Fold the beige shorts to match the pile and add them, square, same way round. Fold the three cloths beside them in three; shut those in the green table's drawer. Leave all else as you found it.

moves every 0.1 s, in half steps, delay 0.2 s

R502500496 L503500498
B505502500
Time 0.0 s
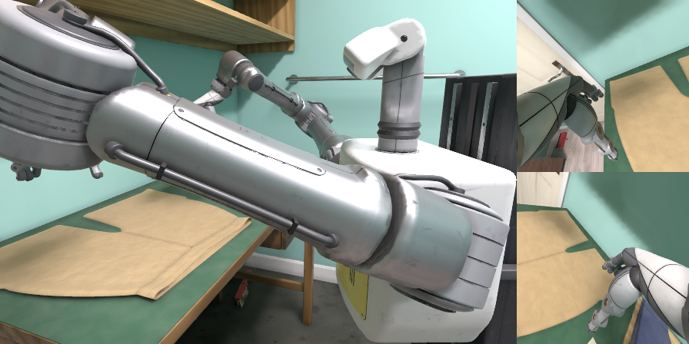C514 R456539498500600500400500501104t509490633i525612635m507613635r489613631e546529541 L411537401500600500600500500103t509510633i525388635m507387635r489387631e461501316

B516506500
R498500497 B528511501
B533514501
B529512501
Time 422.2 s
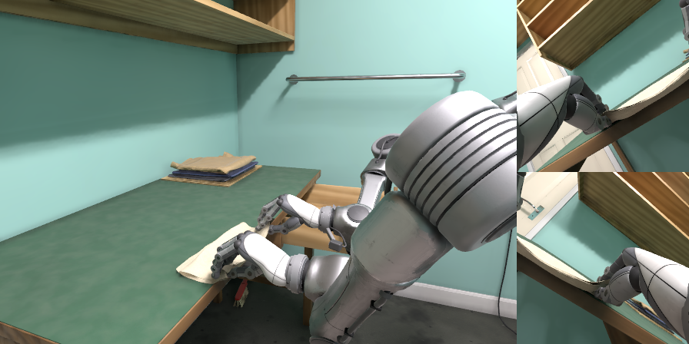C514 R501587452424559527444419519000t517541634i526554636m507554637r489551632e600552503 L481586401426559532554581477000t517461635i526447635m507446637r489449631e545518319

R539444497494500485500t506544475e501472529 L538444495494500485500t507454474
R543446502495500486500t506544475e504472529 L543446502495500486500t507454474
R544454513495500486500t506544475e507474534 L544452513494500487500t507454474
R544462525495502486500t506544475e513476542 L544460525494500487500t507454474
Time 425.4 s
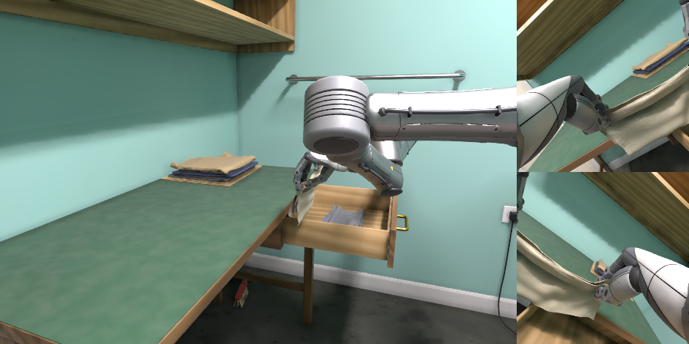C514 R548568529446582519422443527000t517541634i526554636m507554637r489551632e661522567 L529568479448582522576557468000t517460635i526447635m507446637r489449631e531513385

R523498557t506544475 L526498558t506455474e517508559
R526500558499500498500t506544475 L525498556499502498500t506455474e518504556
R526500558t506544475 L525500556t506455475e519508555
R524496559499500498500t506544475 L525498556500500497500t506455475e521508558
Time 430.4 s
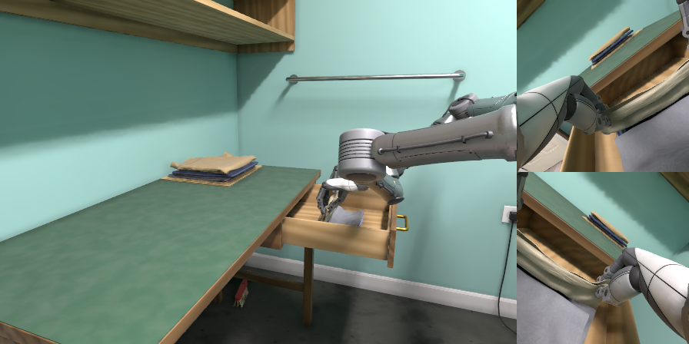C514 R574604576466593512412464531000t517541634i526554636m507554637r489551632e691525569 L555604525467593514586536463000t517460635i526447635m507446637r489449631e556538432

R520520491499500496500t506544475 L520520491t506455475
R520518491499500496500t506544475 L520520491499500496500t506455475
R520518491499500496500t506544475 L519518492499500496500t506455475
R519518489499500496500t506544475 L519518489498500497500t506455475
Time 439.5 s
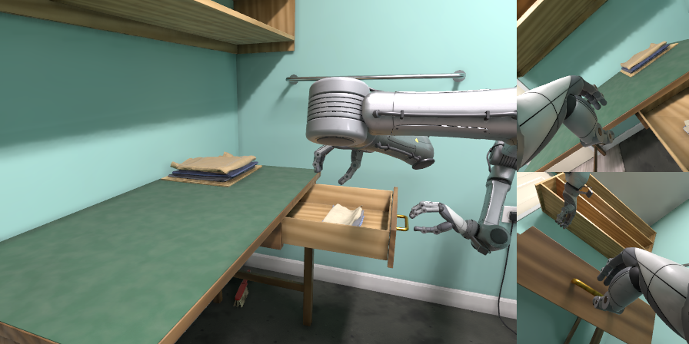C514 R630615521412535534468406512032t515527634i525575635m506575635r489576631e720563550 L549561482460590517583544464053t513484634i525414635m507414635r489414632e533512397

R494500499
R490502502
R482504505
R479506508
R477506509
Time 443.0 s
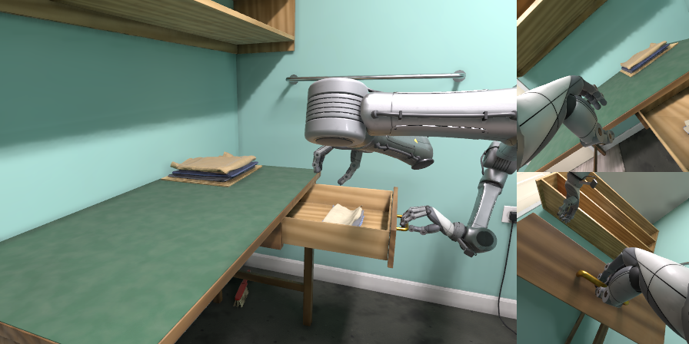C514 R622618525413535534467406513000t518545632i525556634m506554633r488559631e716566550 L548561482460590517583543464053t513484634i525414635m507414635r489414632e533512397

R508490494t503534481
R499494498t503535481
R487496502t503534481e483502504
R471496508t503535481i496480490
R457494516t504535480m500493497r500498500
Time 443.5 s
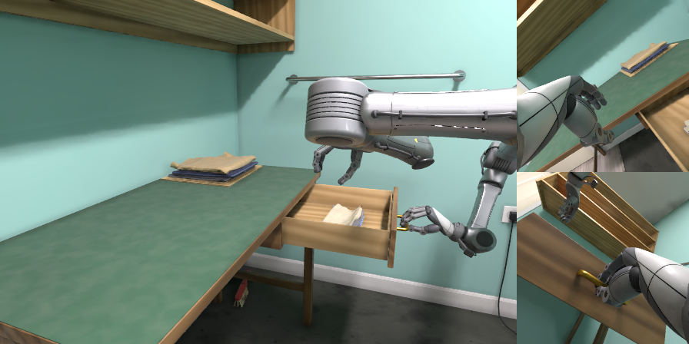C514 R622618525412535534468406512000t518546632i524555634m506553633r488557630e716566550 L548561482460590517583544464053t513484634i525414635m507414635r489414632e533512397

R449494519t504534480r500500501
R442494521t504535480
R440494523t504535480r500499500
R440492523t504535480
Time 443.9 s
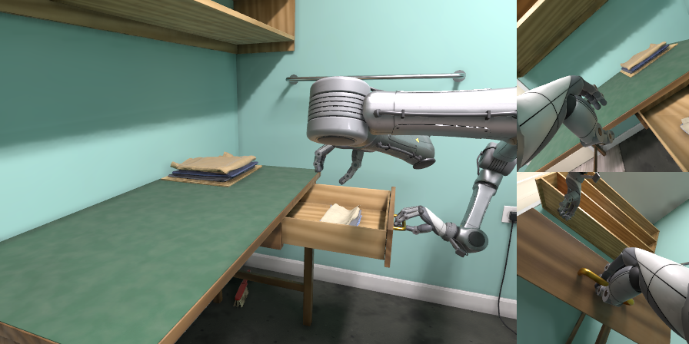C514 R616619527412534534468406512000t518547632i524554634m506550632r488553629e712567551 L549560482460590518582544464053t513484634i525414635m507414635r489414632e533512397

R442492521t505535480i496480490m499494497
R442494521t505535480r500499500
R442494521t505536480e460504506
R442494521t505536479i496480489r500499500e459502507
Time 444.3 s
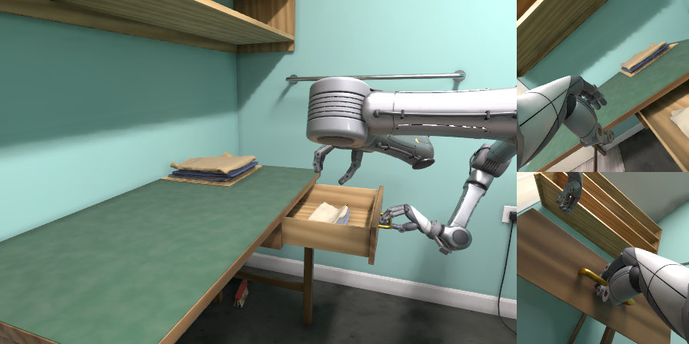C514 R605619531412534534468406512000t518547632i524554634m506549632r489552629e706568552 L549561482460590517583544464053t513484634i525414635m507414635r489414632e533512397

R442492521t505536479r500499500
R441492520t505536479
R442492521t505536479r500499500
R442492521t505536479i496479489r500499500
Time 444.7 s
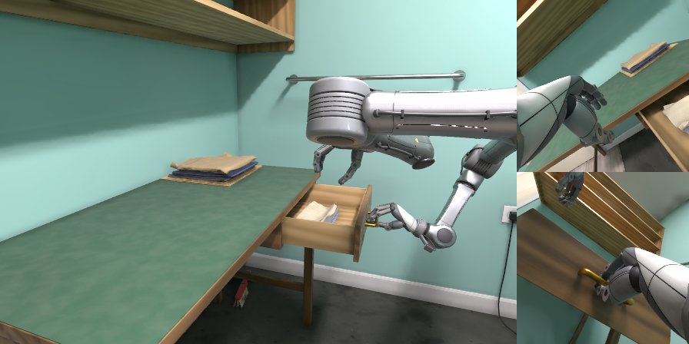C514 R595619535412534534468406512000t518547632i524554634m505547631r489551629e699569553 L549561482460590517583544464053t513484634i525414635m507414635r489414632e533512397

R442492521t505536479
R442492521t505536479r500499500
R439492521t505536479r500499500
R441492520t505536479
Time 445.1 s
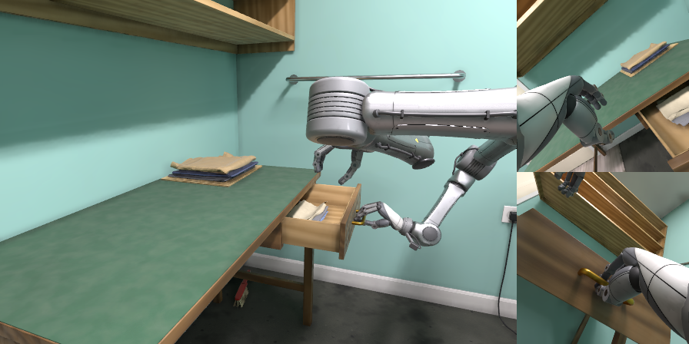C514 R585619539412534534468406512000t518547632i524554634m505547631r489550629e693571553 L549561482460590517583544464053t513484634i525414635m507414635r489414632e533512397

R441492520t505536479r500498500e454502501
R442492519t505536479e454500501
R441492520t505536479
R441492520t505536479r500498499
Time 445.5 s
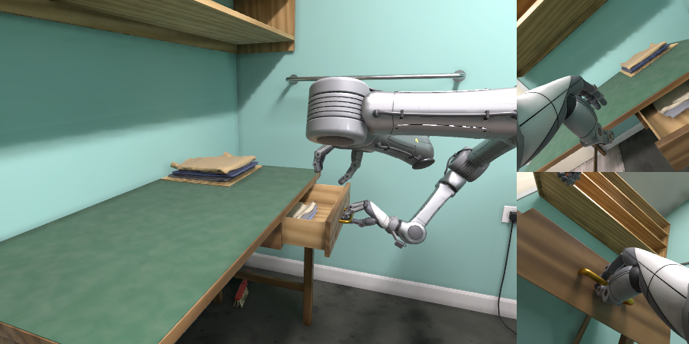C514 R575619543412534534468406512000t518547632i524554634m505547631r489549629e686572552 L549561482460590517583544464053t513484634i525414635m507414635r489414632e533512397

R441492520t505536479
R441492520t505536479
R442492519t505536479
R442492519t505536479
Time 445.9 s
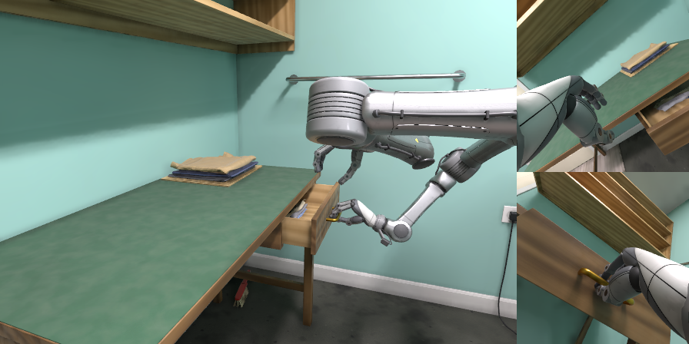C514 R564619547412534534468406512000t518547632i524554634m505547631r488546628e679572551 L549561482460590517583544464053t513484634i525414635m507414635r489414632e533512397

R447492518t505536479
R452492515t505536479
R459492512t505535479
R469492507t505536479
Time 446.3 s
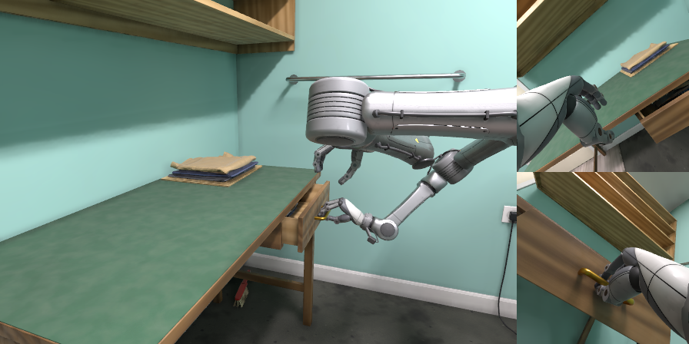C514 R555619551412534534468406512000t518547632i524554634m505547631r488546628e671573550 L549561482460590517583544464053t513484634i525414635m507414635r489414632e533512397

R478492503t505536479
Rt505536479
Rt505536479
Rt505536479
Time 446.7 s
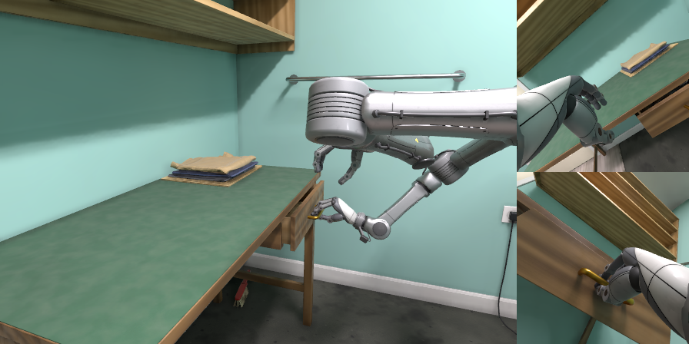C514 R550619553412534534468406512000t518547632i524554634m505547631r488546628e667573549 L549561482460590517583544464053t513484634i525414635m507414635r489414632e533512397

R490492500t505536479
R484492502t505536479
R476492504t505536479
R472492505t505536479
R470492506t505536479
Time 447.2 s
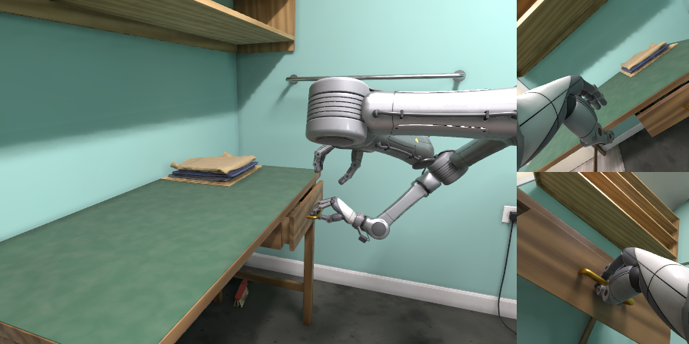C514 R549619554412534534468406512000t518547632i524554634m505547631r488546628e667573549 L549561482460590517583544464053t513484634i525414635m507414635r489414632e533512397

R470492506t505536479
R473492507t505536479
R473492507t505536479
R473492507t505536479
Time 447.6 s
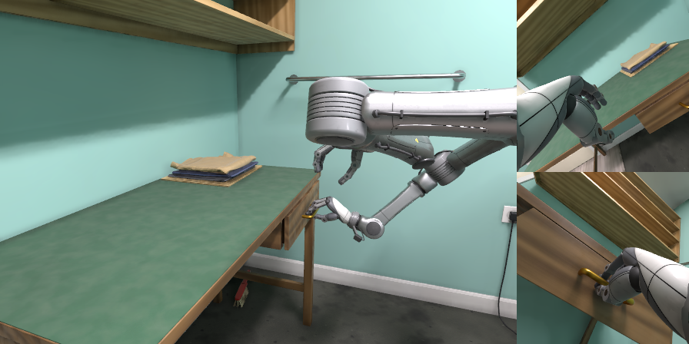C514 R544619555412534534468406512000t518547632i524554634m505547631r488546628e663574548 L549561482460590517583544464053t513484634i525414635m507414635r489414632e533512397

R478492503t505536479
Rt505536479
Rt505536479
Rt505536479
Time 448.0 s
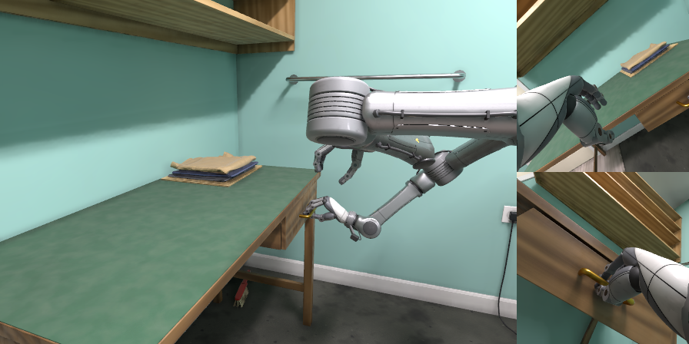C514 R542619556412534534468406512000t518547632i524554634m505547631r488546628e661574547 L549561482460590518582544464053t513484634i525414635m507414635r489414632e533512397

R487492502t504535480
R492494499t502523488i498490494m501504500r500508502
R498496497t498497499i500509500m501519504r500516503e493496500
R501496494t496478502i501518501m500529504r500527503
R504494495t496474503i501519502m501524504r500519501
R505496497t497480502i501521503
